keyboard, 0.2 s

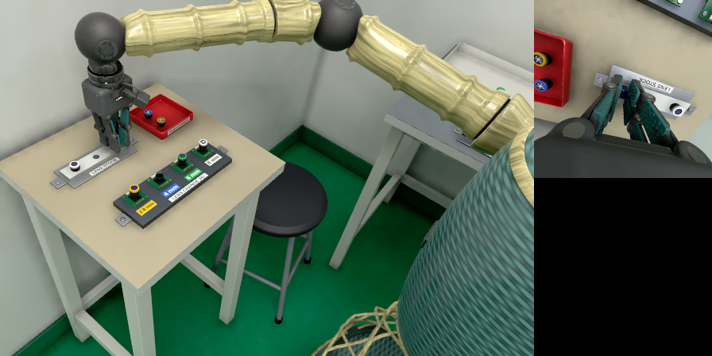R -231 644 705, 0 100 0, -56 0 -83, 14. Base. Camera 1480, 11 71 70, 99 -15 0

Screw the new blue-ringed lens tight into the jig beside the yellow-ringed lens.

> d1 r14 s1 q1 x5
